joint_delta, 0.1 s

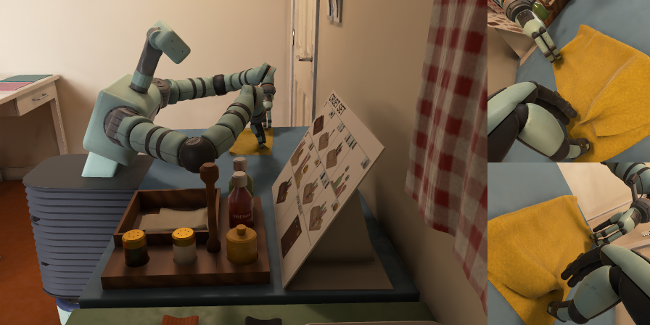R joints 90 68 -43 112 119 -80 -5, 569 -106 28, 25 0 -97, 4 100 1, 31, tips 12 17 104, 18 61 105, 3 61 105. L joints 97 62 -49 95 134 -88 -7, 596 100 27, 0 -2 -100, -6 100 -2, 30, tips 13 -18 104, 18 -60 105, 3 -61 106. Torso joints 47. Base. Camera 503 -1421 482, 0 93 -37, 100 -1 -2

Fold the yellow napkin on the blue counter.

R519504501487536482505501t500500500i500499500m500500500 L517502501490517484507501t500501501i500499500m500500500 B500500500
